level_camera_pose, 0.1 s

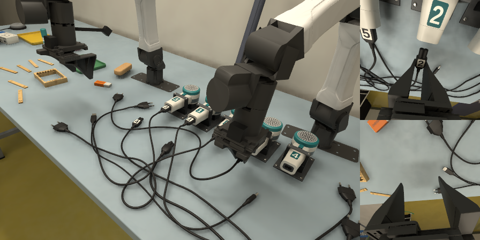R -276 310 699, -5 100 -6, 83 0 -56, 75. L 163 367 417, -9 99 -9, 78 1 -63, 19. Camera 1269, 3 55 83, 100 -6 0
R431577425495600494583500444075 L541592354491599491578501437019

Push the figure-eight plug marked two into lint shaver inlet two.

R431577425496600494583500444075 L541592355492599492578501437009
